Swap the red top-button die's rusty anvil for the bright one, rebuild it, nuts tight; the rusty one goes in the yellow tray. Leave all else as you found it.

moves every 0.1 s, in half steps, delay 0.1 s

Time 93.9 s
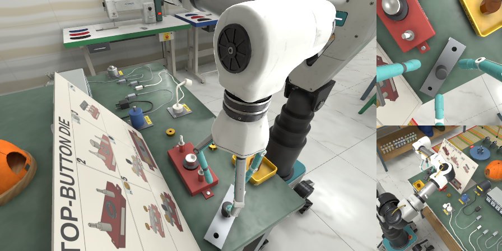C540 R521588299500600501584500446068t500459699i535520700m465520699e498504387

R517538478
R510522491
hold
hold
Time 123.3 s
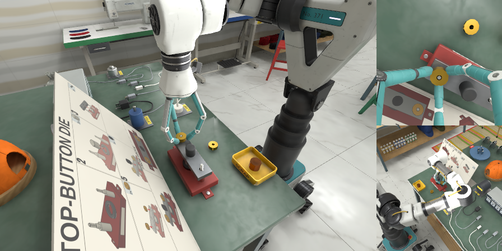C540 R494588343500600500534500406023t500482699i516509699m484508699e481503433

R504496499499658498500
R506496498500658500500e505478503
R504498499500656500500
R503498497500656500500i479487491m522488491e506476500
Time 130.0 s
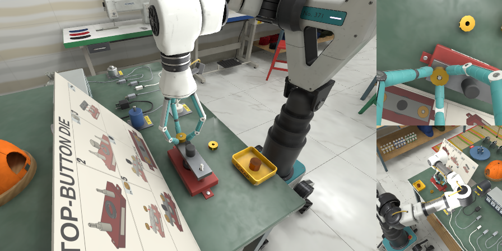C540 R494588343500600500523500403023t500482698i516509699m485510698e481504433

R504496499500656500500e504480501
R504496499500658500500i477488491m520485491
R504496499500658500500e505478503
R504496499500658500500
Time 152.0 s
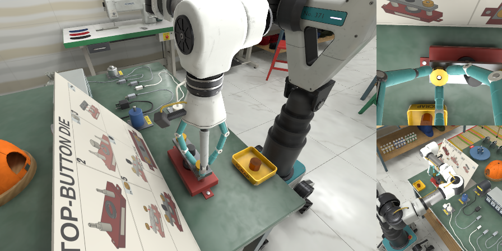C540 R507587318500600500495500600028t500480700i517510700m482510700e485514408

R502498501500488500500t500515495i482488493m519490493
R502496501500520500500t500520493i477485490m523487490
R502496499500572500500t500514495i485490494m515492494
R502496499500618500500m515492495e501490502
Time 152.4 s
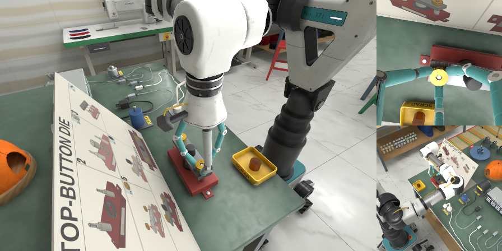C540 R507587319500600500499500600024t500482699i516509699m485510699e485514408

R502496499501646502500t500513496m513491495
R502496501501654502500i484491494m513490495
R502496501500656500500t500514496i483491494m515489494e502484499
R502496501500656500500t500516495i480489492m517488493
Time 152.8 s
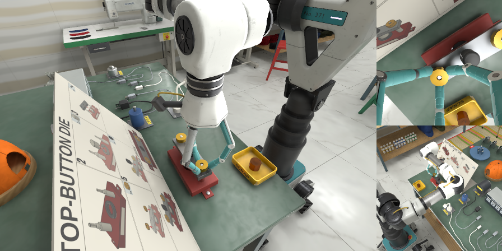C540 R507587319500600500574500567024t500482699i516509699m484510699e485512408

R502496499500658500500t500518494i478488491m520487492
R502496499500658500500i477487491m521486491e503486497
R502496499500658500500
R504496499500656500500i477487490e504476501
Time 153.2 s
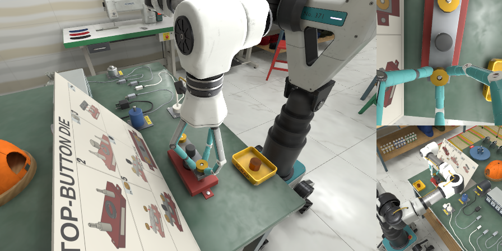C540 R507587319500600500600500495024t500482699i516509699m484510699e485510408

R504496499500656500500
R504496499500656500500
R502496499500658500500e504478501
R502496499500658500500
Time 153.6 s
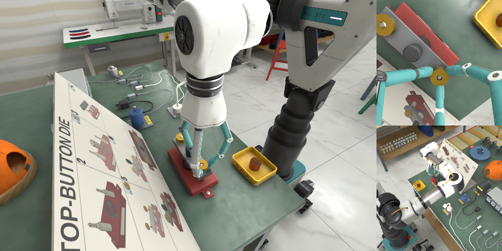C540 R507587319500600500549500413023t500482699i516509699m485510699e486506408

R502496499500658500500
R502496499500658500500e506480498
R502496499500658500500
R502496499500656500500m519485491e510470497
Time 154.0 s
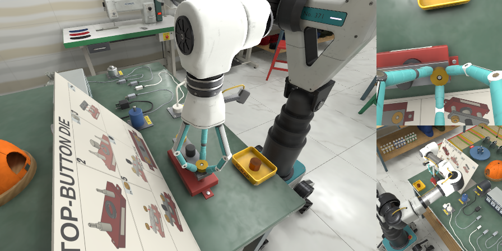C540 R507587319500600500462500407023t500482699i516509699m485510699e487502408

R502496499500656500500
R502496499500656500500
R502496499500658500500e510470499
R502496499500656500500
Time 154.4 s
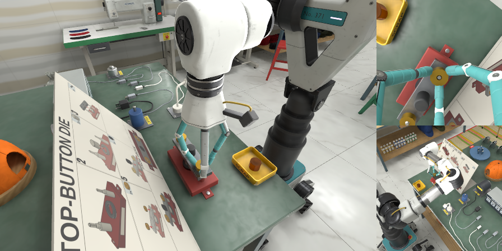C540 R507588319500600500404500471023t500482699i516509699m484509699e489497407

R502496499500654500500
R502496499500628500500t500509497i488494496m510493496e509472495
R502496499500584500500t500501500i500500501m501500500
Rt500499500i501500500m499500500
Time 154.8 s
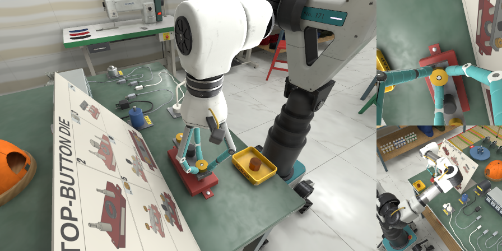C540 R507587319500600500408500540024t500481699i516509699m484509699e490493407

R502498501500514500500t500499500i501501500m499501500
R502498501t500498499i501501499m499500499
Rt500498500i502502500m498501500
Rt500497500i503501500
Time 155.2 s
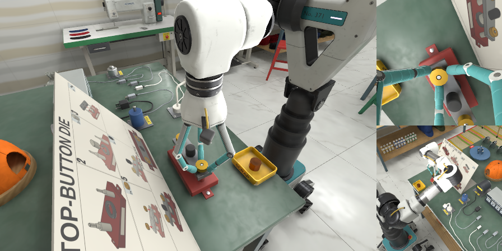C540 R507587319500600500413500550030t500478699i518510699m482511699e491491406

Rt500498500i502501500m498501500
R504498499500492500500t500498500i502501500m498501500
R504498499500454500500
R502496499501410502500t500499501
R502496499501376502500e487532504
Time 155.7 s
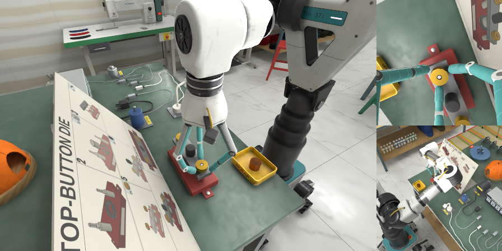C540 R507587319500600500405500531036t500476699i521512699m479512699e490493407

R502496499500360500500i501501500
R504496499500356500500e488530503
R502498499500356500500
R502498499500356500500e492526500
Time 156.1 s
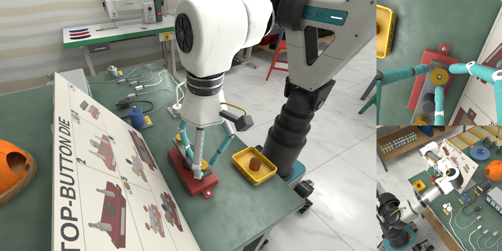C540 R507587319500600500407500462037t500475700i522512699m479512699e489497407

R502498501500356500500m499500501
R502496499500354500500e492524502
R502498499500354500500
R502498499501354502500
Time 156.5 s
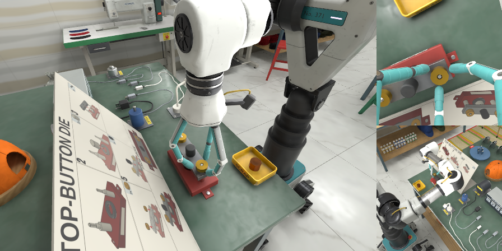C540 R507587319500600500465500406037t500475700i522513699m478512700e487501408

R504500499501356502500e494522502
R504498499501356502500
R504498499500356500500
R504498499500354500500e494522502
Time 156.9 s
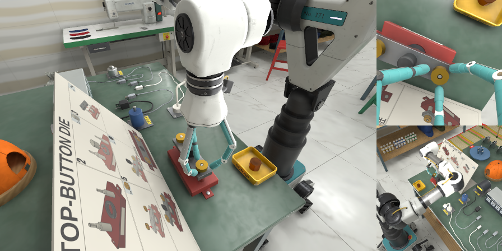C540 R507587319500600500554500416037t500475700i522513699m478512700e486506408

R502498499500354500500
R502498499500354500500
R504498499500356500500e498518499
R502498501501356502500
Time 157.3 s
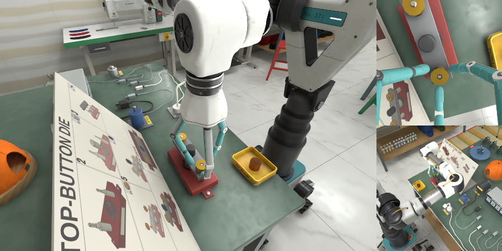C540 R507587318500600500597500474037t500475700i522513699m478512700e486508408

R502498501501356502500
R504498501500354500500e497516503
R502500499500354500500
R502500499500354500500
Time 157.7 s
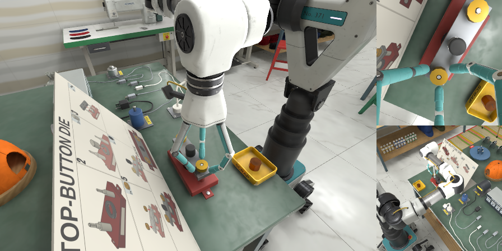C540 R507587319500600500585500553037t500475700i522513699m478512700e485511408

R502500499498356501500t500503500i498499501m503498500e498518499
R504500499498356501500t500506500i496498501m505497500
R502500499500364500500i496498500m505497500e498510501
R502500499501402502500t500504500i495497500m504498500
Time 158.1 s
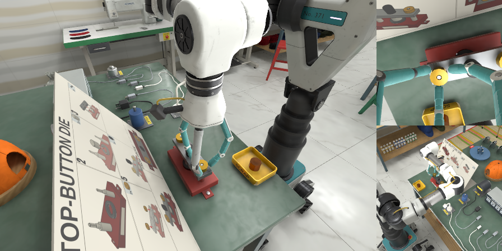C540 R507587319500600500518500598030t500479700i519511700m482510700e485514408

Rt500507498i491495497m509495497
Rt500514495i483490494m518491493
R502498501500502500500t500512495i486492494m517492493
R502498501500546500500t500510496i488493495m515493494
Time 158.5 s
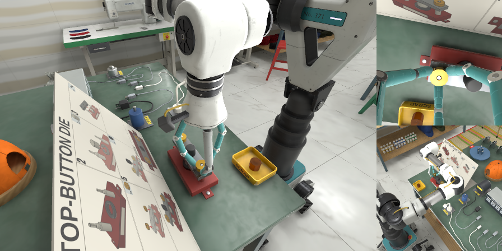C540 R507587318500600500486500599024t500482699i515509699m483509699e485514408

R502498501500596500500t500511497i487492495m517492494
R502498499500634500500t500512497i486492495e501490502
R502496499500650500500i484493494
R502496499500656500500t500512496m515490494
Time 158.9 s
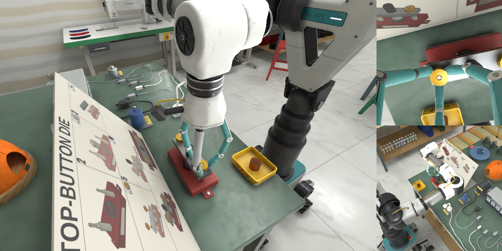C540 R507588319500600500537500593024t500482699i516508699m484510699e485514408

R502498499500658500500t500514495i482492493m518488492e501486504
R502498499500658500500t500516495i479490492m520487492
R502496501500656500500t500517494i477489490m523485490e502480501
R504496501500656500500
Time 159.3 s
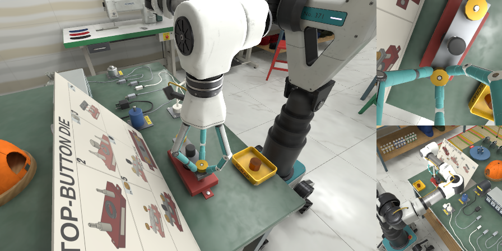C540 R507588319500600500596500529024t500482698i516509699m484510699e485511408

R504496499500656500500
R502496499500658500500i477489491e504482499
R502496499500658500500
R502496499500658500500e506476498
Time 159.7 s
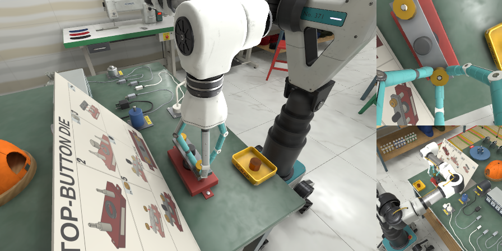C540 R507588319500600500583500444023t500483698i516509699m484509699e486509408

R504498499500658500500
R502496499500658500500
R502498499500656500500e506478498
R502496499500656500500
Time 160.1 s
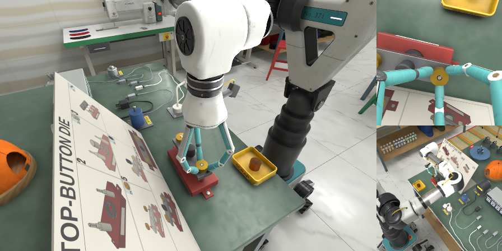C540 R507588319500600500496500400023t500483698i516509699m484509699e487504408

R502496499500656500500
R502498499500658500500e508476498
R502496499500658500500
R502496499500658500500e510472497
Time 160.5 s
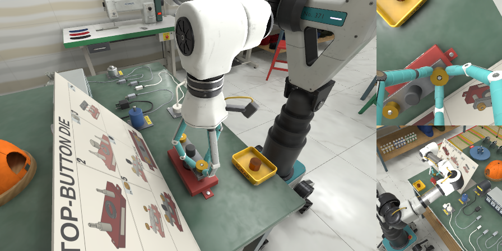C540 R507588319500600500420500440023t500482698i516509699m484509699e488500407

R502498499500656500500
R502496499500654500500i476490491m522484490e510470499
R502498499500646500500t500513496i482492493m517488493
R502496499500606500500t500504499i494497498m506496498
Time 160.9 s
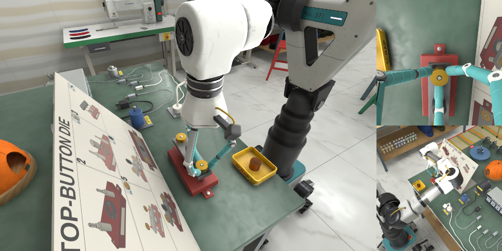C540 R507588318500600500401500514023t500482698i516509699m484509699e489496407

R502496499500562500500t500499500i501500500m500501500
Rt500499500i501501500m499501500
Rt500499500i501501500m499501500
Rt500498500i502502500m498501500
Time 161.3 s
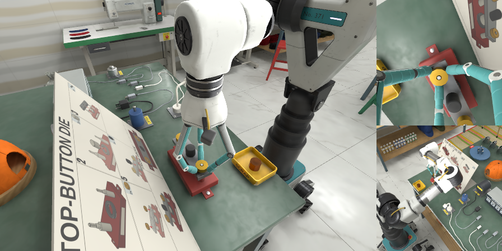C540 R507588318500600500413500549028t500480699i518510699m482511699e490493407

Rt500497500m498501500
Ri502501500
Ri502501500m498501500
R502498501500476500500t500499500
R502498501500432500500e494514502
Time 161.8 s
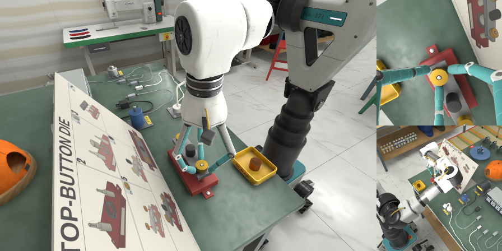C540 R507587318500600500413500549033t500477699i520511699m480512699e490493407

R502498501500390500500t500499500i501501500
R504496499500366500500m499500500
R504498499500358500500e488530503
R502496499501356502500
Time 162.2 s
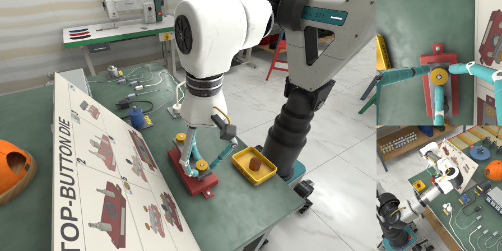C540 R507587319500600500400500502036t500476699i521512699m479512699e489496407

R502496499501354502500
R502496499500354500500e492524502
R502498499500354500500
R502498499500356500500
